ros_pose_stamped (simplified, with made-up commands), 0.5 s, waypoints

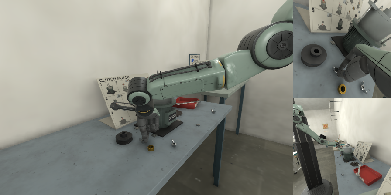R 46 602 26, 0 0 -100, 99 17 0, 0, tips 20 47 148, 22 66 150, 8 52 88, -13 49 78. Base. Camera -434 366 337, 88 42 -24, 42 -91 -4
pose: {position: {x: 0.0464, y: 0.6024, z: 0.0255}, orientation: {x: -0.645, y: -0.764, z: -0.001, w: 0.001}}
gripper: {position: 0.0000}
thumb: {thumb_x: 0.0198, thumb_y: 0.0472, thumb_z: 0.1481}
index: {index_x: 0.0219, index_y: 0.0659, index_z: 0.1499}
middle: {middle_x: 0.0080, middle_y: 0.0524, middle_z: 0.0879}
ring: {ring_x: -0.0133, ring_y: 0.0485, ring_z: 0.0780}
base: {forward: 0.0000, left: 0.0000, turn_left: 0.000}

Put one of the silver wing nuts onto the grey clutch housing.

pose: {position: {x: 0.0463, y: 0.6027, z: 0.0400}, orientation: {x: -0.645, y: -0.764, z: -0.001, w: 0.001}}
gripper: {position: 0.0002}
thumb: {thumb_x: 0.0210, thumb_y: 0.0583, thumb_z: 0.1443}
index: {index_x: 0.0238, index_y: 0.0555, index_z: 0.1460}
middle: {middle_x: 0.0081, middle_y: 0.0523, middle_z: 0.0800}
ring: {ring_x: -0.0133, ring_y: 0.0490, ring_z: 0.0719}
